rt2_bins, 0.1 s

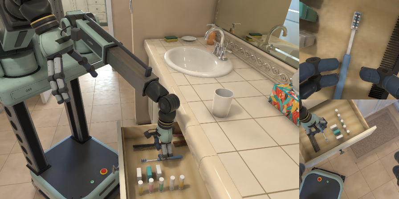R 528 -224 422, 38 12 -92, 32 -95 1, 126, tips 0 -75 146, 12 74 147, -12 74 147. L 652 9 35, -6 -9 -99, -83 56 0, 26, tips 0 22 129, 12 -21 130, -12 -21 130. Camera 974 -524 690, -49 69 -53, 81 58 1

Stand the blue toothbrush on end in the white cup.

0 128 128 128 128 128 128 0 128 128 128 128 128 128 128 128 128 128 128 126 128 129 127 202 128 128 128 128 128 128 128 128 128
